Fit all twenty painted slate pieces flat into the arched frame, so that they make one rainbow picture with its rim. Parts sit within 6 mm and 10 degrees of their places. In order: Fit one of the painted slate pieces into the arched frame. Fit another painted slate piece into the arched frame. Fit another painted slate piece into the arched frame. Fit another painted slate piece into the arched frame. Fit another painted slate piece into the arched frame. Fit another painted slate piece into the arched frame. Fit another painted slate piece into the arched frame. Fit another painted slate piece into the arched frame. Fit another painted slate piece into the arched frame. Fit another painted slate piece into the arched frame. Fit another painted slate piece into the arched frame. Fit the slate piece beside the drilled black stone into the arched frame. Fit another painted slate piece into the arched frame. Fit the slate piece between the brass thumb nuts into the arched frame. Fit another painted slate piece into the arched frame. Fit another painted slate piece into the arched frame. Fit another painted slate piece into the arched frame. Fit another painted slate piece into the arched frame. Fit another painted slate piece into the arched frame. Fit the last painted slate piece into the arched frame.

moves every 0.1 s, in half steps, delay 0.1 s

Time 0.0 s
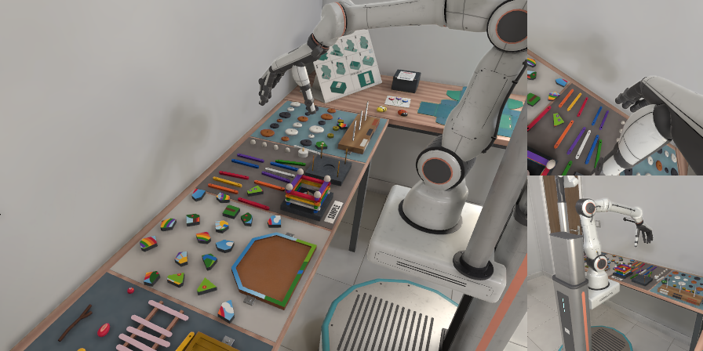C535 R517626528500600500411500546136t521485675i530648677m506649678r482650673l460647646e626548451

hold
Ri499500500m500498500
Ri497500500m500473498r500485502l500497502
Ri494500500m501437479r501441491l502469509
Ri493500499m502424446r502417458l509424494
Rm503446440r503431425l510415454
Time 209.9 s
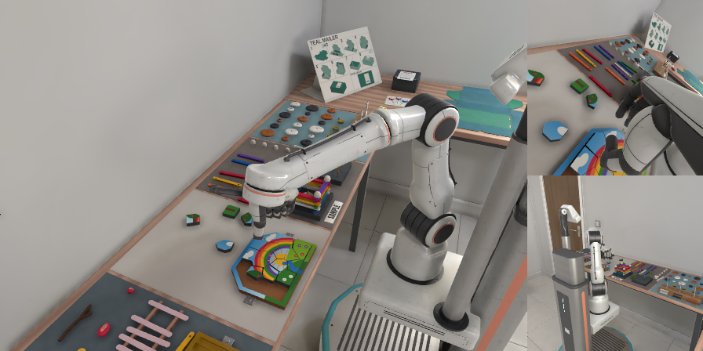C535 R495676450492599507517494598022t524535655i524598657m509561605r486557594l470555584e594601451

R390498551501466502500
R388508545500474503500
R385516542500480503500
R390528538500484503500
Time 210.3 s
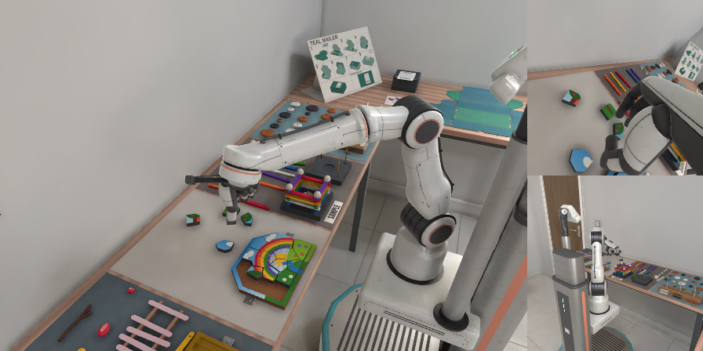C535 R471675461492600504491495600022t524535655i524598657m509561606r486557594l470555584e584604452

R399540539500488503500
R416546538500492503500
R439550538
R464544531
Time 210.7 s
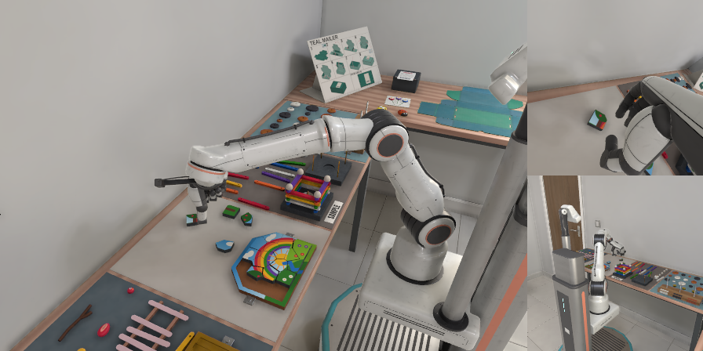C535 R450683469494600503482496598022t524535655i524598657m509561606r486557594l470555584e567613452

R482530522
R493516513
hold
hold
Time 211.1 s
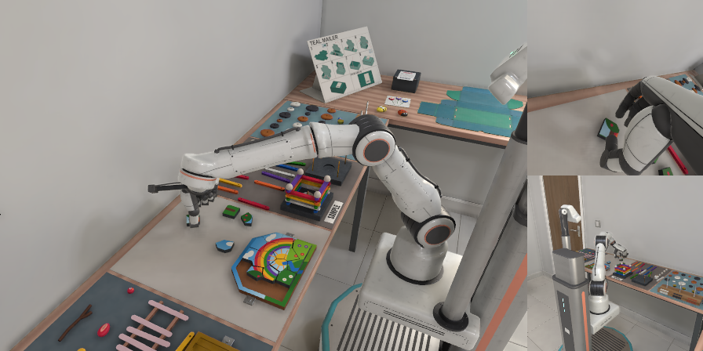C535 R444690474493600503482496598022t524535655i524598657m509561606r486557594l470555584e562616453

hold
R503498500
R503500500
R503506500
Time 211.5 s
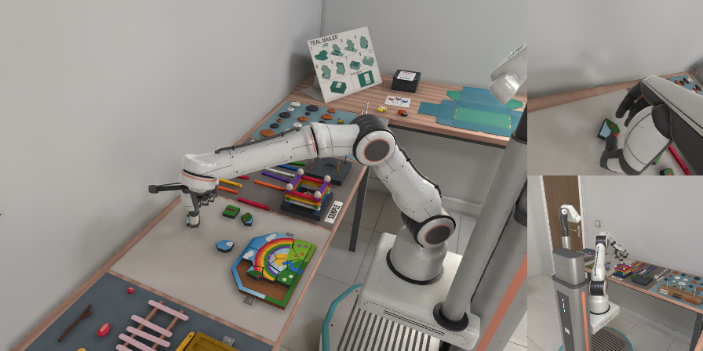C535 R444691474492600503482496598022t524535655i524598657m509561606r486557594l470555584e562616454

R503514500
R501514502500498500500
R501508502t500505500i500497500
R503502500t500507500i500495500
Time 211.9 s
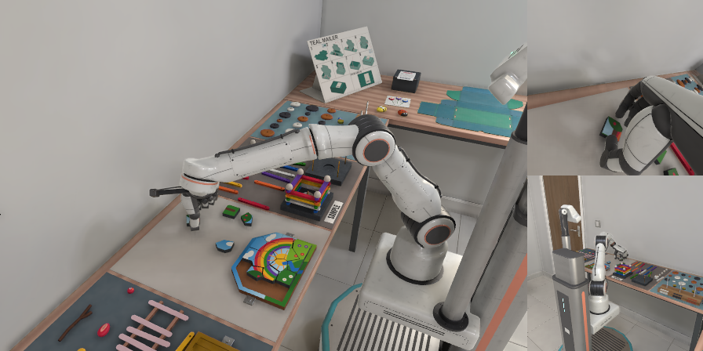C535 R444694474492600503481496598022t524536655i524598657m509561606r486557594l470555584e562616453

R503500500i500495500
Rt500498500i501495500
Rt500499499i501497499r500500499
Rt500504497i501494497m500500496r500500496l500501497
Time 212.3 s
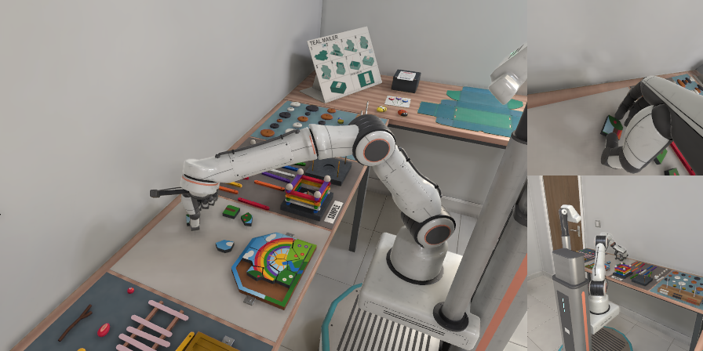C535 R444694474492600503481496598017t524539655i524593657m509561605r486557594l470555584e562616453

Rt501510496i501492496m500499495l501501496
Ri501491496r500500496
Rt501512496i502490496m500500495r500500496l501501497
Rm500500495r500500496l501501497
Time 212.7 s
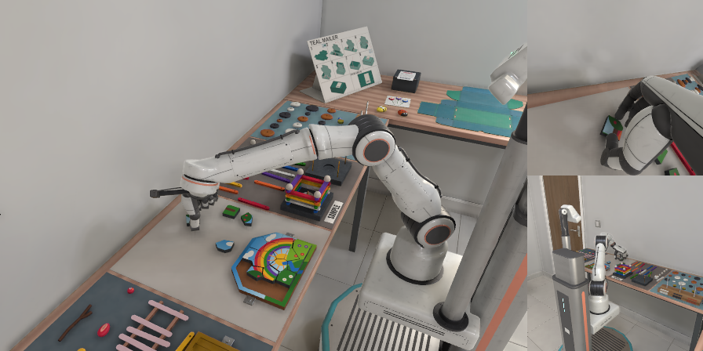C535 R444694474492600503481496598017t524538654i524593657m509561601r486557590l470557580e562616454

R503490500m500500496r500501496l501501497
R503480498m500500496r500501496l500501497
R508472491498496501500m500500496r500501496l500501497
R516468482500492500500m500500496r500501496l500501497
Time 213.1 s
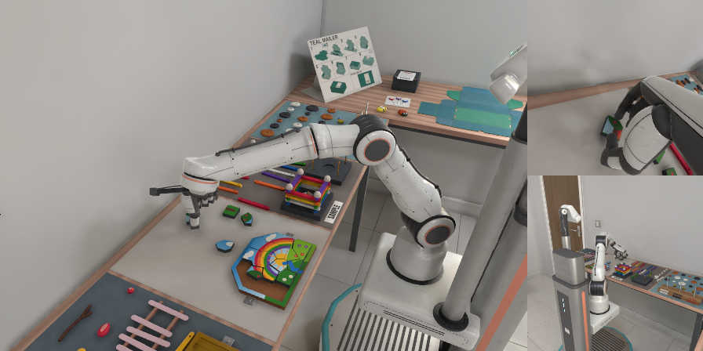C535 R445692473492600503481496598016t524539655i525593657m509561594r486558585l470558576e563615453

R533468464500484500500m500501497r500501496l500501497
R548472444500478500500
R561480429500472500500m500502498r499502498
R569490420500466500500
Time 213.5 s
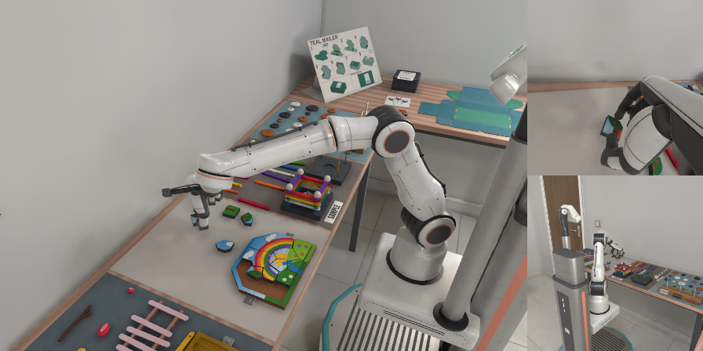C535 R452686464491600502468496595017t524539655i525593657m509562591r486559581l469559573e572610453

R573498415500464500500
R573498412499464498500
R571498413499464498500
R573496415497464500500
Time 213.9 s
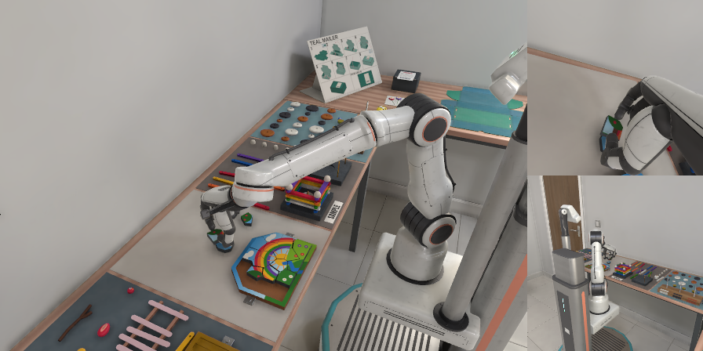C535 R467685445491600500443495582018t524539655i525593657m509563590r486560580l469559573e590602452

R573496415497464500500
R571498416499466498500
R568498418498466497500
R563498422498466497500
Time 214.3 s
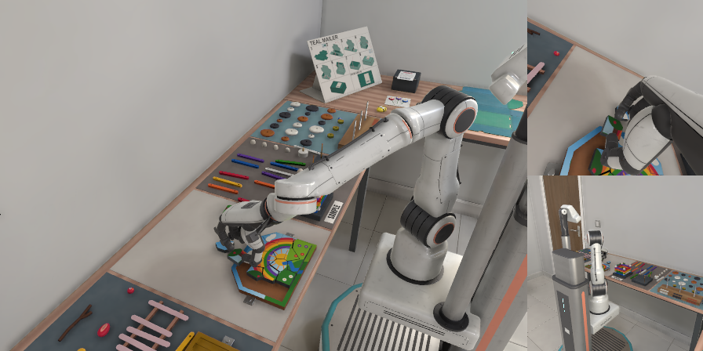C535 R483685425491600498424494564018t524539655i525593657m509563590r486560580l469559573e605599455

R555498431499470498500
R548502442499476498500
R532506460496484498500
R520510477496490498500
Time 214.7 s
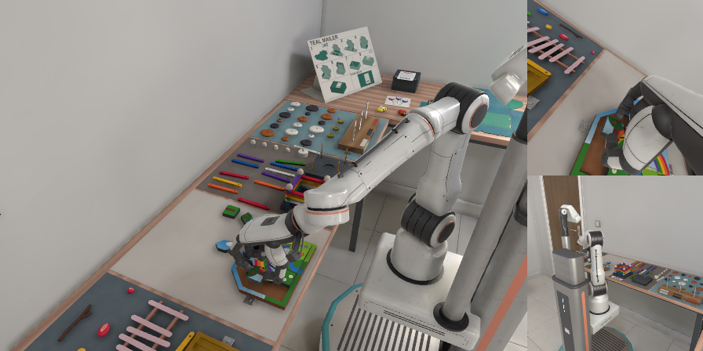C535 R494686411492600497412494547018t524539655i525593657m509563590r486560580l469559573e613598459

R508508491
R503502498
hold
hold
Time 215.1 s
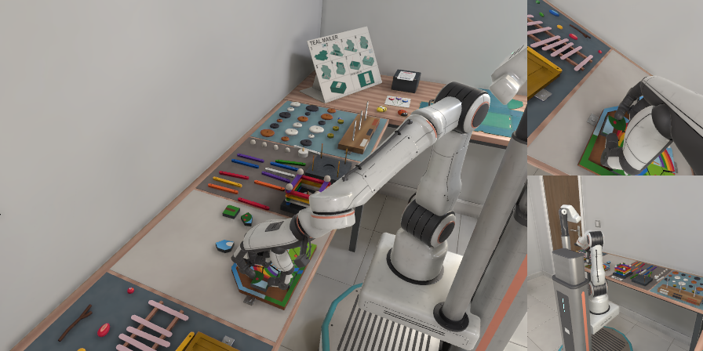C535 R496687409493600495411496545018t524539655i525593657m509563590r486560580l469559573e614598459

hold
hold
R501506502497500500500
R502512503496500501500
R504512505
